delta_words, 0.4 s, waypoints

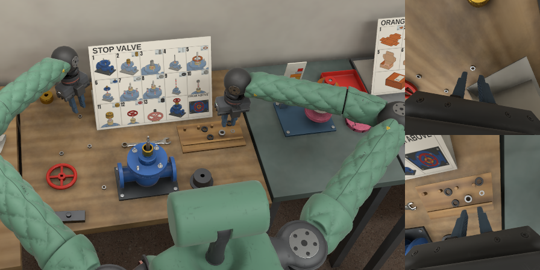R 240 1564 1274, -1 100 0, 96 1 27, 23. L -283 1603 1334, 16 98 -13, 63 0 78, 25. Base. Camera 2437, 8 79 61, 100 -10 0

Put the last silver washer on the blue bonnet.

R right 29 down 33 away 28 cw 6 L right 0 tipaway 0 B500500500
